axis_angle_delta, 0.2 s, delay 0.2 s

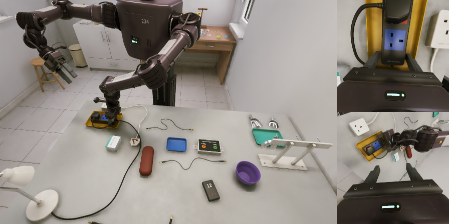R 404 -263 311, -1 63 -78, 0 78 63, 75. L 353 -130 21, 7 -21 -98, -95 -32 0, 76. Base. Camera 820 463 745, -65 -30 -70, -43 90 1

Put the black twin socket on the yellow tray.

left position: -0.1 0.2 3.2
base: 0.0 0.0 0.0
